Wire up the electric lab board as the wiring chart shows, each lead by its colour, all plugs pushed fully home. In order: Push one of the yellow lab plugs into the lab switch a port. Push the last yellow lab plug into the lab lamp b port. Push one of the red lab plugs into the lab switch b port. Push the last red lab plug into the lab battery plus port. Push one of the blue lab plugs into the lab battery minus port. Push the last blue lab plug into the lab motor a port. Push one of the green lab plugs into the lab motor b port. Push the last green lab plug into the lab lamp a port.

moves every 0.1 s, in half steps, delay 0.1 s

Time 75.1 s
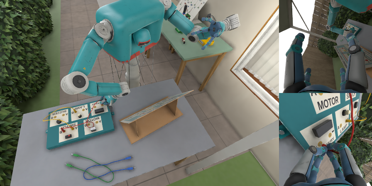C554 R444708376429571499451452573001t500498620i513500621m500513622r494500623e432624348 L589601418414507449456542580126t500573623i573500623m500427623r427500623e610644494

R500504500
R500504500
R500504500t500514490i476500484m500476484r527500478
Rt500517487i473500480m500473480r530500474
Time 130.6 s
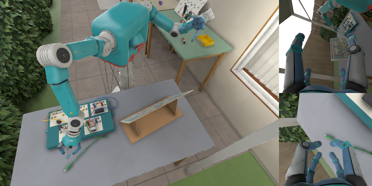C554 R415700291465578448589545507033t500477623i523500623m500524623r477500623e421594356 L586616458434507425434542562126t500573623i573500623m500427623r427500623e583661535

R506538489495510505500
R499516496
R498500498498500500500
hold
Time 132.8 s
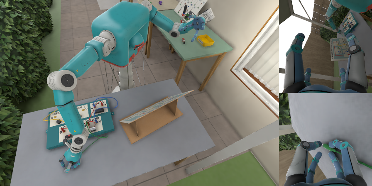C554 R410719279457574448588547495027t500479623i520500622m500520623r478500623e418623349 L586616458434507425434542562126t500573623i573500623m500427623r427500623e583661535

Rt500504501i497500501m500496501r505500500
R498506502t500504501i497500501m500497501r505500500
Rt500504501i502500501m500502501r505500500
Rt500506500m500503500r506500500
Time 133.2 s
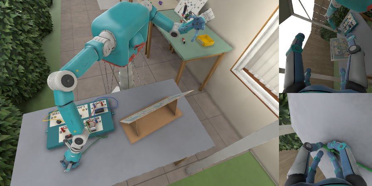C554 R410720279457574448588548495018t500484624i515500623m500515623r484500623e418623349 L586616458434507425434542562126t500573623i573500623m500427623r427500623e583661535

R498508502t500506500i503500500r506500500
R498508502t500506499r506500499
R498508502t500506500r506500500
Rt500506500r506500500
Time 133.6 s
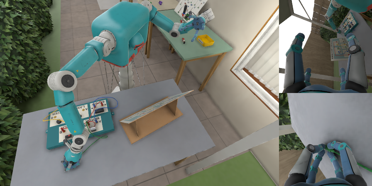C554 R410720279457574448588548495012t500490623i516500622m500516622r490500623e418623349 L586616458434507425434542562126t500573623i573500623m500427623r427500623e583661535

R498510502t500505500r505500500
Rt500503499i502500501m500501501r503500499
Rt500511493i488500495m500488495r516500490
Rt500520485i476500485m500475484r528500477
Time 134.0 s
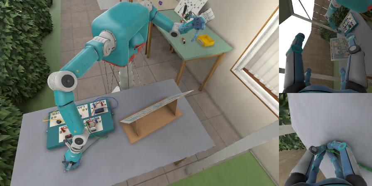C554 R410720279457574448588548495009t500493624i516500622m500516622r492500624e418624349 L586616458434506425434542562126t500573623i573500623m500427623r427500623e583661535

Rt500525479i468500476m500468475r534500467
R499500504i470500477m500469476r534500468
R499486504t500522482m500471477r533500469
R499464506502500498500
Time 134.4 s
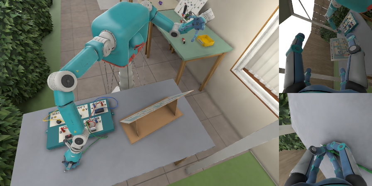C554 R410720279457574448588548495002t500497621i513500621m500513621r494500623e418623349 L586616458434507425434542562126t500573623i573500623m500427623r427500623e583661535

R498438511t500518486i474500481m500473481r530500474
R498424523502494489500t500514490i480500487m500479487r525500481
R496414537507486472500
R495414554513482459500t500515489i478500486m500477485r526500479
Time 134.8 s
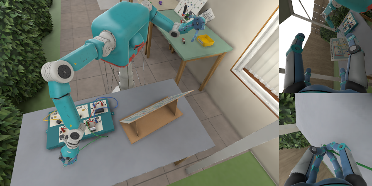C554 R409705283467579448592539501002t500497621i513500621m500513621r494500623e419603353 L586616458434507425434542562126t500573623i573500623m500427623r427500623e583661535

R497422563517480455500t500517487i475500482m500474482r529500475
R495434568518482452500t500520483i471500477m500470477r533500469
R496442574522488450500
R496446586528494451500i471500478
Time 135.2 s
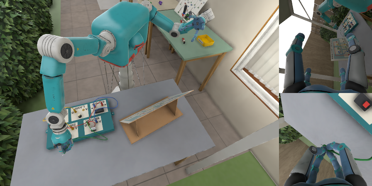C554 R410692296498589455599509514002t500498620i513500621m500513621r494500623e425587359 L586616458434507425434542562126t500573623i573500623m500427623r427500623e583661535

R496450594535504454500t500520484
R494456598537516457500
R495464600538528461500e519488505
R495470600536540463500
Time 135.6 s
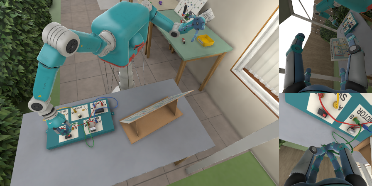C554 R410682316527593475596474505001t500498620i513500621m500513621r494500623e432579362 L586616458434507425434542562126t500573623i573500623m500427623r427500623e583661535

R493474601535552466500
R493480601533560466500
R494486596529568467500
R494490594525572467500t500519485i473500479m500472478r532500471
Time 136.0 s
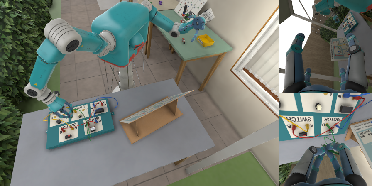C554 R409677340544588482575453453001t500498620i513500621m500513621r494500623e434577363 L586616458434507425434542562126t500573623i573500623m500427623r427500623e583661535

R493496592519574466500t500513491i480500487m500479487r525500481
R493502588514574465500m500479486
R492510586512574465500
R492524583512570465500
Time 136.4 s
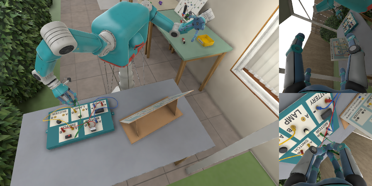C554 R409677357551580467532447421002t500498621i513500621m500513621r494500623e430579362 L586616458434507425434542562126t500573623i573500623m500427623r427500623e583661535

R492546574509564468500
R494570558506548475500
R498592535504524485500
R498598514
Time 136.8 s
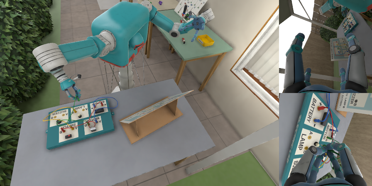C554 R408689371549571450485450414002t500498621i513500621m500513621r494500623e415597357 L586616458434507425434542562126t500573623i573500623m500427623r427500623e583661535

R501580504t500515489i478500485m500477485r527500479
R500552502500500502500t500517487i475500482m500474482r529500475
R500522500
Rt500514491i480500487m500479487r525500481
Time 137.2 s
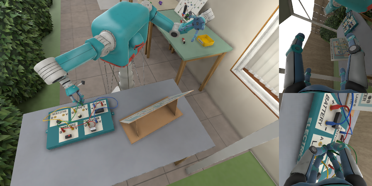C554 R408704372549571450484451414002t500498620i513500621m500513621r494500623e408614356 L586616458434507425434542562126t500573623i573500623m500427623r427500623e583661535

hold
hold
R501504492m500479486
R501512484t500513490
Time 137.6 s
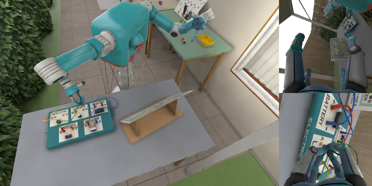C554 R408704372549571450485451414002t500498621i513500621m500513621r494500623e408614355 L586616458434507425434542562126t500573623i573500623m500427623r427500623e583661535

R501512482
R500510488
R501508492
R499506494
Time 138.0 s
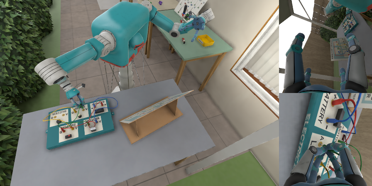C554 R408707368549571450485451414002t500498621i513500621m500513621r494500623e408614355 L586616458434507425434542562126t500573623i573500623m500427623r427500623e583661535

R499504496
R500504498
R500504500
R498504500
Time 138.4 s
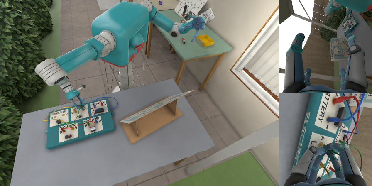C554 R408709368549571450485451414002t500498621i513500621m500513621r494500623e408615355 L586616458434507425434542562126t500573623i573500623m500427623r427500623e583661535

R498504500
R500504500
R500504500t500516488i476501484m499476483r528500477
Rt500518486i474501481m500473480r531500473
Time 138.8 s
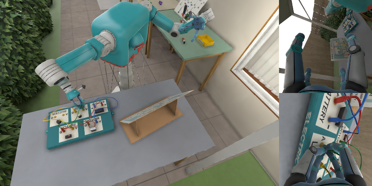C554 R408709368549571450485451414002t500498620i513500621m500513621r494500623e408616355 L586616458434507425434542562126t500573623i573500623m500427623r427500623e583661535

Rt500520484i471501477m500470477r533500469
hold
hold
R498506498502500498500
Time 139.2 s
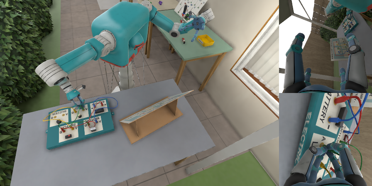C554 R408710368549571450485451414001t500498620i513500621m500513621r494500623e408616355 L586616458434507425434542562126t500573623i573500623m500427623r427500623e583661535

R498510498
R500512500502500500500
R500514500i471501478
R500516498t500519484i471501478
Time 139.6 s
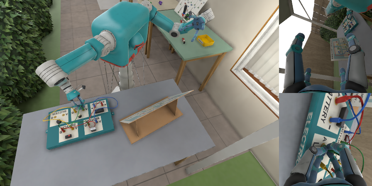C554 R408711368550571451484451414001t500499620i513500621m500513621r494500623e408618355 L586616458434507425434542562126t500573623i573500623m500427623r427500623e583661535

R500516498i471501478m499470477
R500512498i471501478m499470477
hold
hold
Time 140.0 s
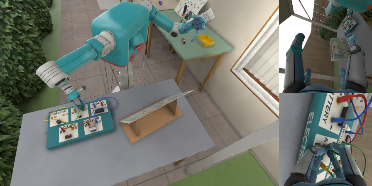C554 R408712368550571450484451414001t500499620i513500621m500513621r494500623e407619355 L586616458434506425434542562126t500573623i573500623m500427623r427500623e583661535

hold
R500504500t500516487i474500480m500472480r530500474
R500500500t500505495i483500491m500482490r517500487
R500498500t500486502i503500500m500502500r493500498
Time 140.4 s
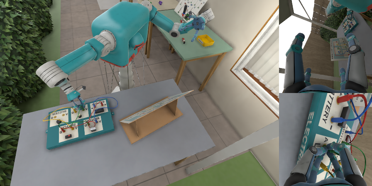C554 R408712368550571451484451414001t500499620i513500621m500513621r494500623e407619355 L586616458434507425434542562126t500573623i573500623m500427623r427500623e583661535

Rt500482503i509500502m500508502r485500500
Rt500482503i510500502m500509502
Ri509500502m500509502r489500502
Ri504500501m500505501r492500502
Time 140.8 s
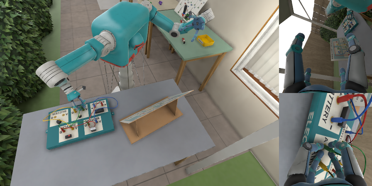C554 R408712368550571451484452414022t500484621i520500623m500520623r484500621e407618355 L586616458434507425434542562126t500573623i573500623m500427623r427500623e583661535

R498500500t500492502i502500500r491500502
R494494503t500491503r490500503
R490484510t500490503r489500503
R481468519t500492502r491500502
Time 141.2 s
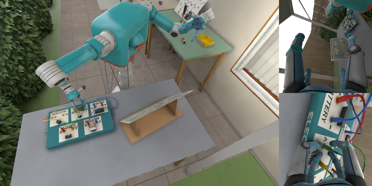C554 R408711368550571451484452414032t500478623i523500623m500523623r478500623e407618355 L586616458434507425434542562126t500573623i573500623m500427623r427500623e583661535

R474450525t500497501r497500501
R470426527t500502499r502500499
R470408527t500498499i506500500m500505500r498500499
R477396522t500490499i514500500m500513500r490500499
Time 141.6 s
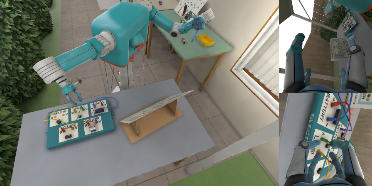C554 R402699373550572451484452414036t500474624i523500623m500524623r474500624e407613356 L586616458434507425434542562126t500573623i573500623m500427623r427500623e583661535

R484394515
R491398508
R497410505i504500500
R498446502
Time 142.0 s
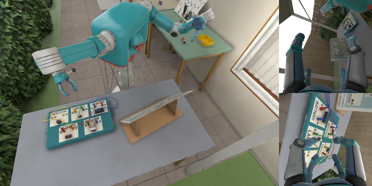C554 R399677376549572451484452414058t500464623i536500623m500535624r464500623e413600357 L586616458434507425434542562126t500573623i573500623m500427623r427500623e583661535

R498480500
hold
hold
hold
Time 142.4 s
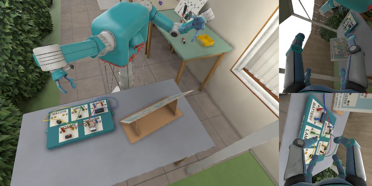C554 R399672376550572451484452414060t500463623i536500623m500536623r463500623e415596357 L586616458434507425434542562126t500573623i573500623m500427623r427500623e583661535

hold
hold
hold
hold
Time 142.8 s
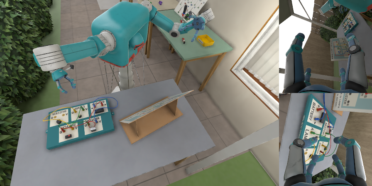C554 R399672376550571451484452414060t500463623i536500623m500536623r463500623e415596357 L586616458434507425434542562126t500573623i573500623m500427623r427500623e583661535

hold
hold
hold
hold
